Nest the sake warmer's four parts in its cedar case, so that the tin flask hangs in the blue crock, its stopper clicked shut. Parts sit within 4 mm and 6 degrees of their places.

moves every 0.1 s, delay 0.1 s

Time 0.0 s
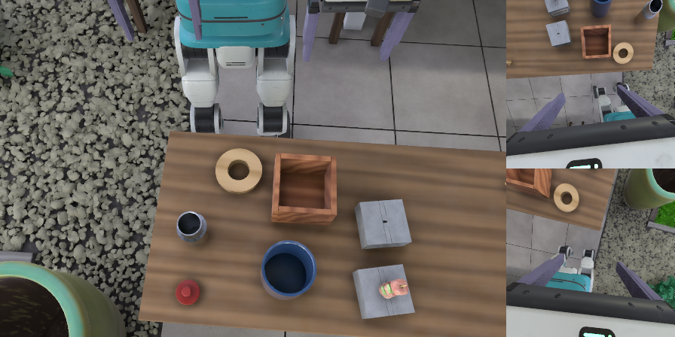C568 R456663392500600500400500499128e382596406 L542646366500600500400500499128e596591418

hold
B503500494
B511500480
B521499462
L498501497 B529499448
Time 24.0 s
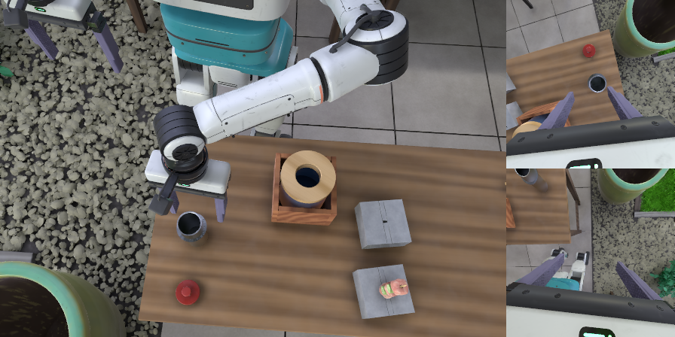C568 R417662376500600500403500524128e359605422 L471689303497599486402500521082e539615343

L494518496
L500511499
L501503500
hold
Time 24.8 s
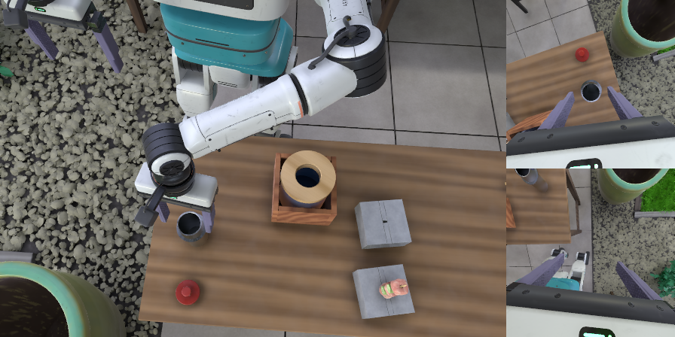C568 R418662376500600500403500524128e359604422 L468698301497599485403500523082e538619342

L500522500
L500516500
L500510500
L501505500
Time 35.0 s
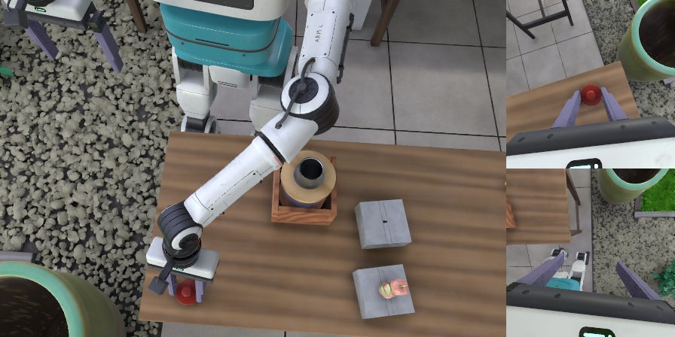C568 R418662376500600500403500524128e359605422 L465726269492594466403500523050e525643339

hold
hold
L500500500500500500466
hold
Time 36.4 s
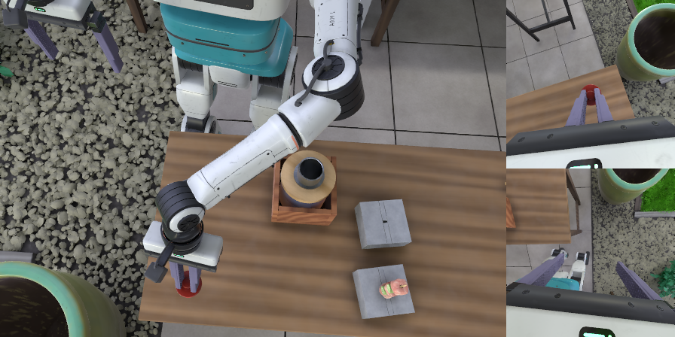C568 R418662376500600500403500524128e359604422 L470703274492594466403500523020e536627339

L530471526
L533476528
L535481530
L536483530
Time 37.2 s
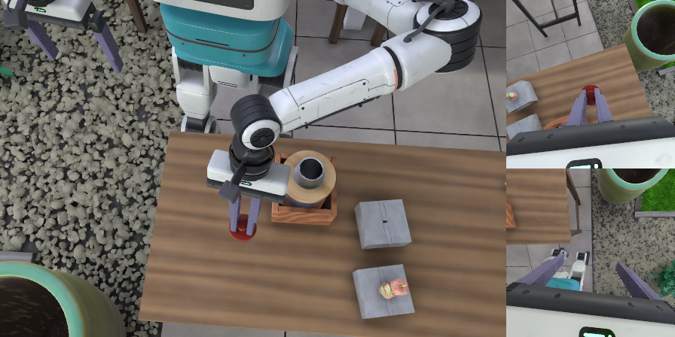C568 R418662376500600500403500524128e359605422 L500684300491593466403500524020e575613352

L536484530
L536483530
L536483530
L536484530e531506528
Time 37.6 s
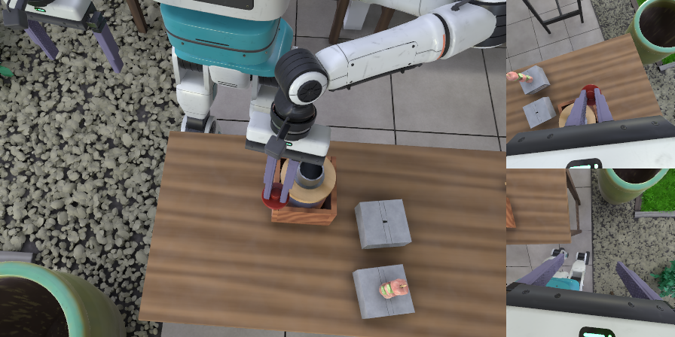C568 R418662376500600500403500524128e359605422 L518675315491593466403499524020e592615364

L534485530e530508529
L530491525501500499500
L524500519
L514509511
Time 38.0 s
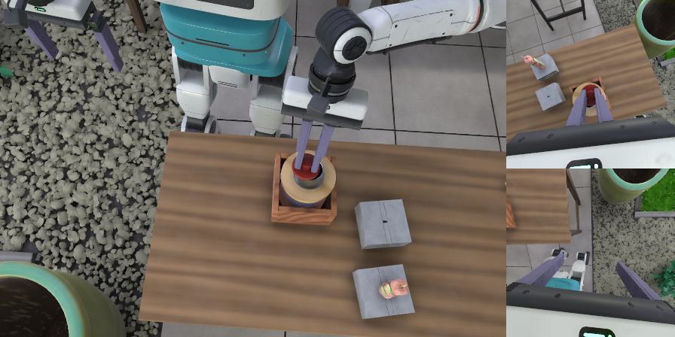C568 R418662376500600500403500524128e359605422 L529672325491594466403500524020e603620375

L506514505
L502511501
L500504500
hold
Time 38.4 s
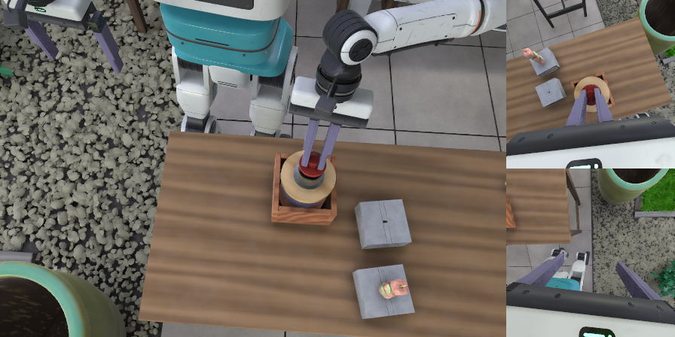C568 R418662376500600500403500524128e359604422 L530677326492594467403500523020e605623376

hold
L500504500
L500509500
L501511500
L501510500
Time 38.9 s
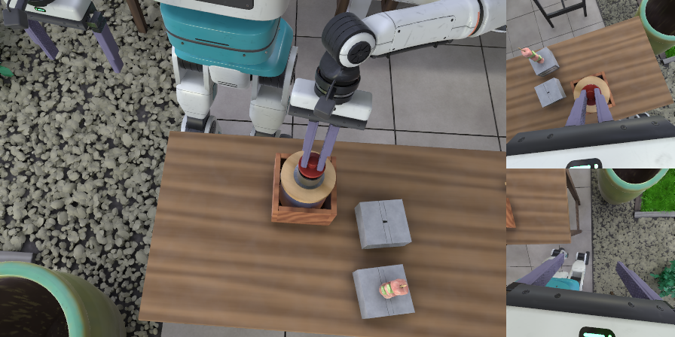C568 R418662376500600500403500524128e359604422 L530679326492594467403500524020e605624376

L500509499
L499508500
L500508500
L500512500
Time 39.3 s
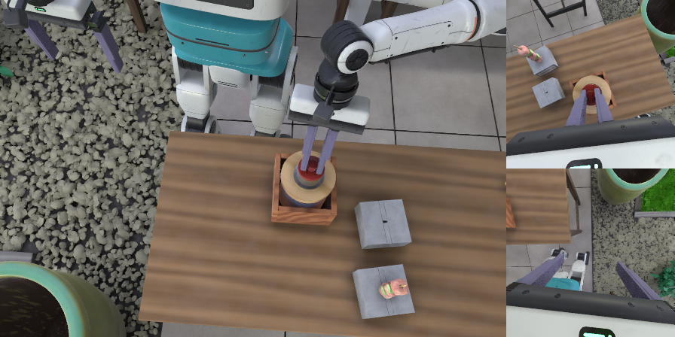C568 R418662376500600500403500524128e359604422 L530682326492593465403500523020e605625376

L500515501
L500517500
hold
hold
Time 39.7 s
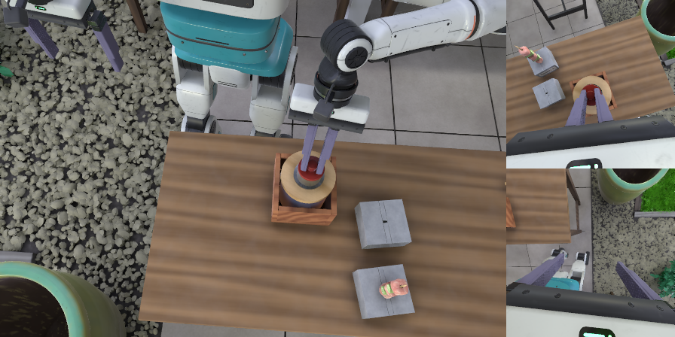C568 R418662376500600500403500524128e359604422 L530682326492593464403500523020e606625376

hold
L500511500
L500505500
L500500500
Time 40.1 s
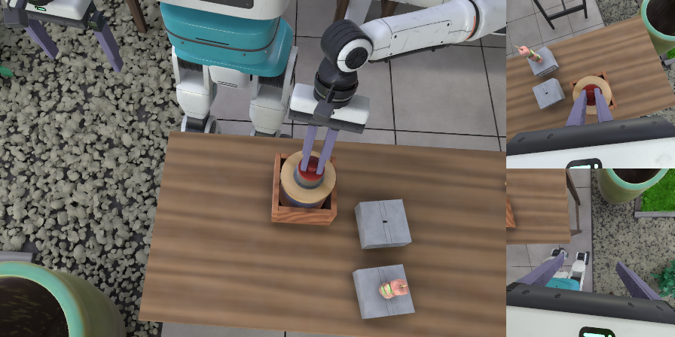C568 R418662376500600500403500524128e359605422 L530682326492594466403500523020e605625376

L499496500
L499492500
L500490500
hold
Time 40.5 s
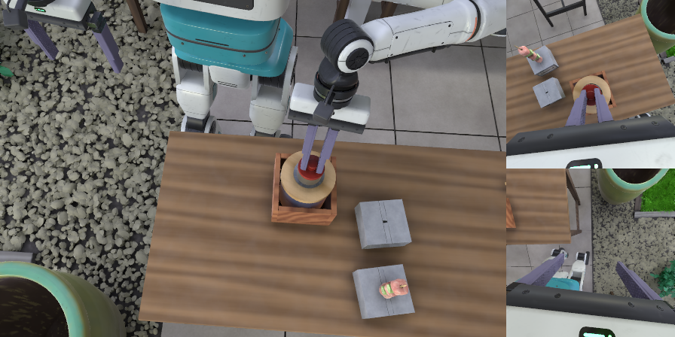C568 R418662376500600500403500524128e359604422 L530679326492594467403500524020e605624376

hold
L500499500
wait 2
L500502500e499497501
L500505501
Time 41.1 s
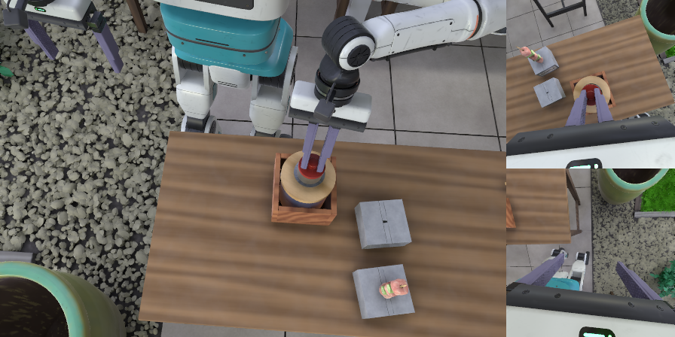C568 R418662376500600500403500524128e359605422 L530679326492594467403500524020e605624376

L499506501
L500506501
L500503500
L500500500
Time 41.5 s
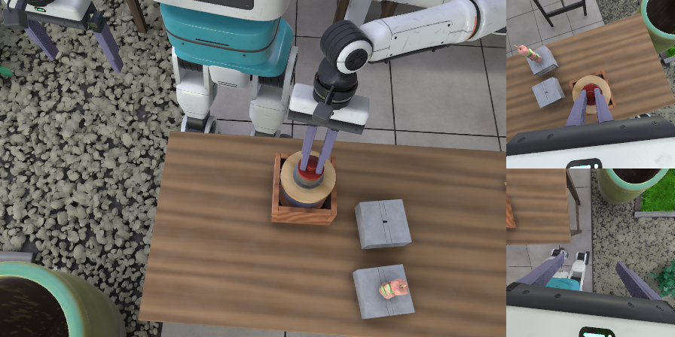C568 R418662376500600500403500524128e359605422 L530682326492594467403500524020e605624376

hold
hold
L500501500500500500523
hold
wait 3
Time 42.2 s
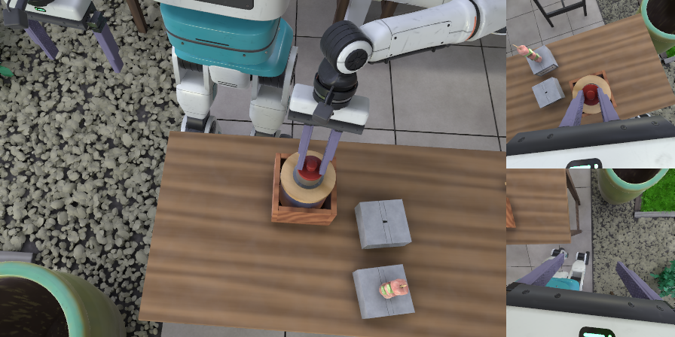C568 R418662376500600500403500524128e359605422 L530682326492594466403500523042e605624376

hold
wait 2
L500492500
L500482501
L501475505
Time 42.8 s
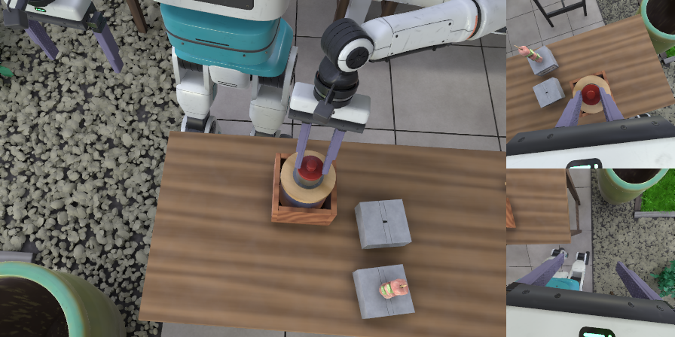C568 R418662376500600500403500524128e359605422 L530678326492594466403500524043e605623376

L503472511
L506475523
L508480533
L509484536
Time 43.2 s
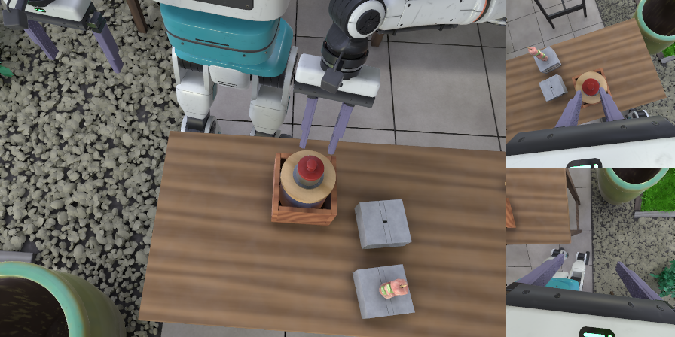C568 R418662376500600500403500524128e359605422 L532667336492594466403500524043e607623381

L508486533e508502514
L506490525e505500511
L504493517
L503497509
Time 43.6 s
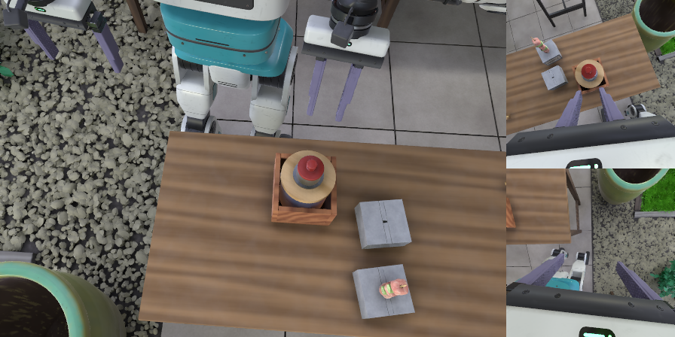C568 R418662376500600500403500524128e359605422 L535662347492594466403500524043e610624385

hold
hold
hold
hold
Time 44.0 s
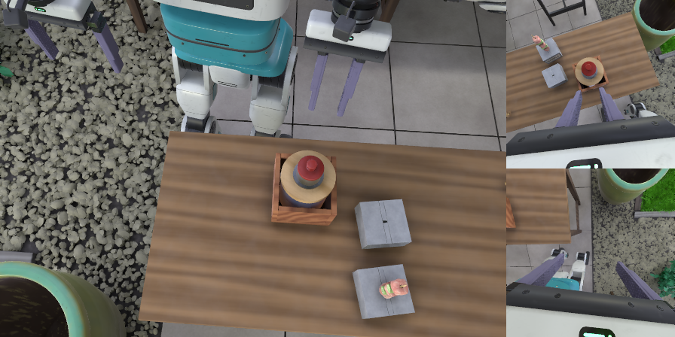C568 R418662376500600500403500524128e359605422 L535662348492594466403500524043e610624386

hold
hold
hold
hold
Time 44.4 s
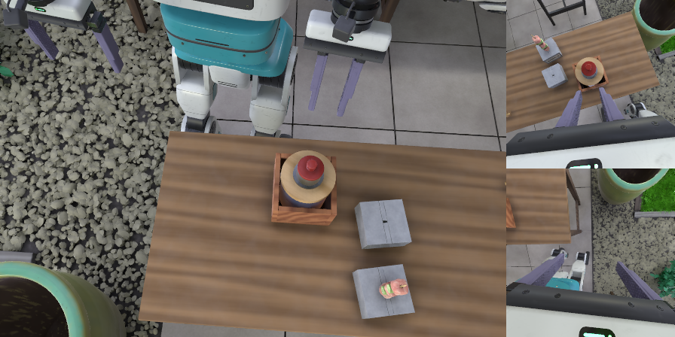C568 R418662376500600500403500524128e359605422 L535662348492594467403500524043e610624386

hold
hold
hold
hold
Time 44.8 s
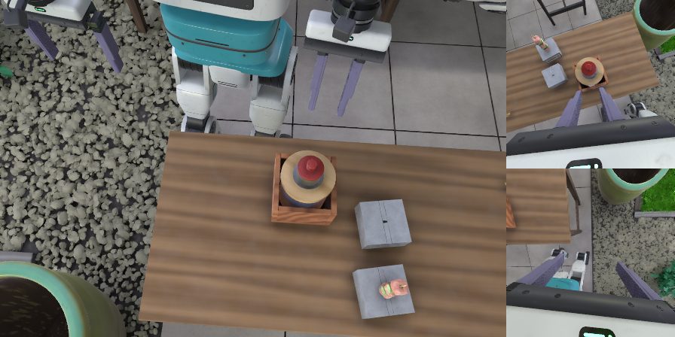C568 R418662376500600500403500524128e359605422 L535662348492594467403500524043e610624386

done
